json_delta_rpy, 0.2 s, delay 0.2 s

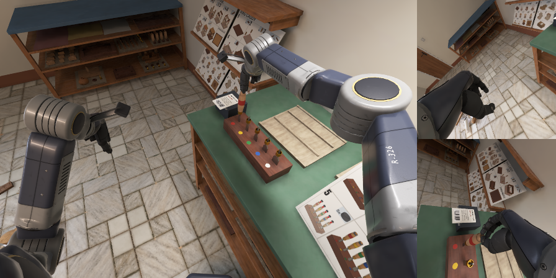R 758 -105 229, 1 0 -100, 100 -9 1, 1, tips 16 40 123, 24 56 124, 6 56 125, -10 40 62, -21 39 57. L 458 310 243, 0 0 -100, -91 -42 0, 17, tips 15 -25 125, 15 -69 126, 6 -43 74, -10 -41 66, -21 -39 59. Base. Camera 108 5 688, 65 3 -76, 4 -100 0

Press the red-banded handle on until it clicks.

{"right": {"position": {"x": 0.0, "y": -2.1, "z": 19.3}, "grip": 0.00, "index": {"index_x": -0.8, "index_y": 1.0, "index_z": 0.3}}, "left": {"position": {"x": 1.0, "y": -0.1, "z": -0.5}}}
